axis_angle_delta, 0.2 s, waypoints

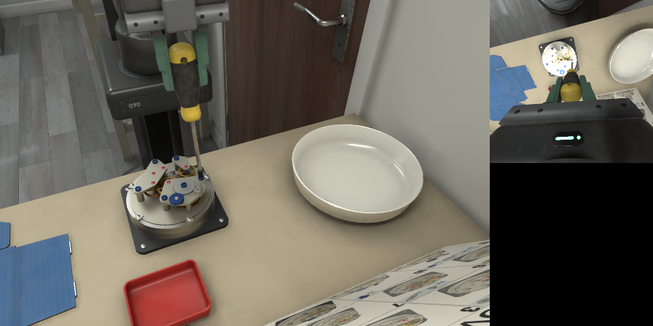R 552 -16 232, 1 2 -100, 9 100 2, 32. Camera 975 -101 485, -68 27 -69, 36 93 1

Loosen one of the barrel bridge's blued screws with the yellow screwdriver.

position: -0.1 -0.2 0.6; rotation: -0.29 0.28 -0.92 3.1; gripper: 0.0
